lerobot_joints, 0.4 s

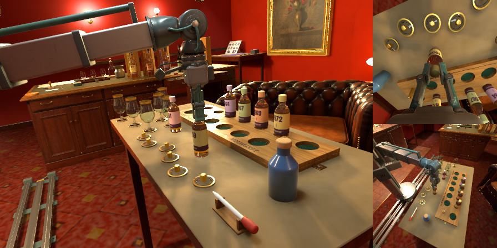R joints 68 97 152 132 0 -96 0, 325 -686 122, -1 0 -100, 93 37 -1, 20. Torso joints 575. Base. Camera -310 -791 309, 93 21 -31, 19 -98 -9
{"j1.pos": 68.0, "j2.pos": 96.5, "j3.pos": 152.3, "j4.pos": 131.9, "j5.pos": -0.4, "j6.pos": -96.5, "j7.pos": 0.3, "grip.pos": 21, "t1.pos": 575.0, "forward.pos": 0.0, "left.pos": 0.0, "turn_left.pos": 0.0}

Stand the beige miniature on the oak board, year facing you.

{"j1.pos": 68.0, "j2.pos": 97.2, "j3.pos": 152.8, "j4.pos": 132.4, "j5.pos": -0.4, "j6.pos": -97.2, "j7.pos": 0.3, "grip.pos": 0, "t1.pos": 575.0, "forward.pos": 0.1, "left.pos": 0.0, "turn_left.pos": 0.0}
